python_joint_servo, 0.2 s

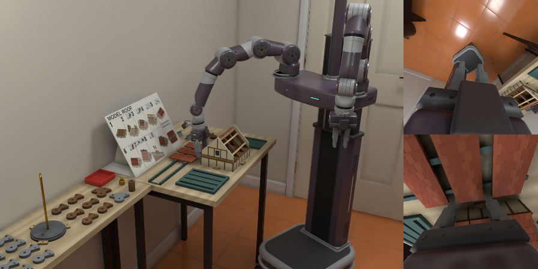R joints 21 76 15 64 12 32 -147, 473 -319 25, -7 15 -99, -91 -42 0, 66. L joints 30 15 32 110 0 25 13, 331 345 259, -3 -2 -100, 68 -73 -1, 28. Torso joints 857. Base. Camera 1748 1300 948, -57 -73 -37, -79 62 0
right.servo_j([0.364, 1.334, 0.265, 1.112, 0.215, 0.556, -2.559])
right.gripper.move(0.066)
left.servo_j([0.527, 0.261, 0.552, 1.922, 0.002, 0.440, 0.225])
left.gripper.move(0.028)
torso.move(0.857)
base.move(0.000, 0.000, 0.000)

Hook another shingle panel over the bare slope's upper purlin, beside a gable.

right.servo_j([0.364, 1.334, 0.265, 1.112, 0.214, 0.557, -2.558])
right.gripper.move(0.030)
